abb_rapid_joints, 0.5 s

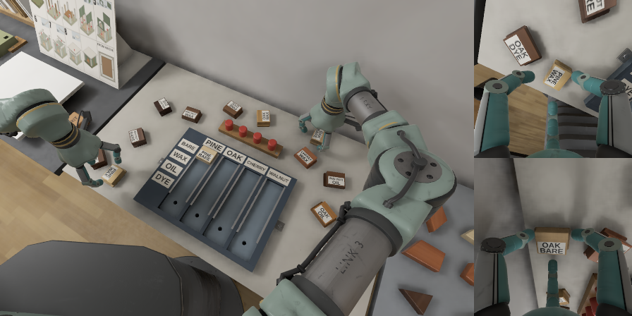R joints 85 49 -102 60 -112 84 42, 593 -463 20, 8 -4 -100, -57 82 -8, 67, tips 0 -42 147, 36 21 146, -36 21 146. L joints 80 39 -87 118 -135 110 -11, 426 152 59, 0 0 -100, 58 -82 0, 67, tips 0 42 147, 36 -21 147, -36 -21 147. Torso joints 389. Base. Camera 163 -249 655, 46 5 -88, 7 -100 -2
T_ROB_R: MoveAbsJ [85.5,49.3,-101.9,60.5,-112.4,84.1,42.2], vmax, fine, tool0;
T_ROB_R: g_MoveTo 67.2;
T_ROB_R: Set_thumb [0.0,-41.6,146.5];
T_ROB_R: Set_index [35.9,20.6,146.3];
T_ROB_R: Set_middle [-36.3,20.5,146.4];
T_ROB_L: MoveAbsJ [79.7,38.6,-87.3,118.0,-134.5,109.9,-11.0], vmax, fine, tool0;
T_ROB_L: g_MoveTo 66.9;
T_ROB_L: Set_thumb [0.0,41.8,146.7];
T_ROB_L: Set_index [35.7,-20.7,146.7];
T_ROB_L: Set_middle [-35.7,-20.7,146.7];
Set_torso [389.1];
Set_base [0.0,0.0,0.0];

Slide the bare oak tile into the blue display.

T_ROB_R: MoveAbsJ [85.5,49.3,-101.9,60.4,-112.4,84.2,42.2], vmax, fine, tool0;
T_ROB_R: g_MoveTo 36.3;
T_ROB_R: Set_thumb [0.0,-33.1,146.2];
T_ROB_R: Set_index [29.8,16.5,145.9];
T_ROB_R: Set_middle [-20.1,11.9,146.4];
T_ROB_L: MoveAbsJ [79.7,38.6,-87.3,117.9,-134.5,109.9,-11.0], vmax, fine, tool0;
T_ROB_L: g_MoveTo 67.5;
T_ROB_L: Set_thumb [0.0,42.0,146.7];
T_ROB_L: Set_index [36.0,-20.9,146.8];
T_ROB_L: Set_middle [-36.0,-20.9,146.8];
Set_base [0.0,-0.1,0.0];
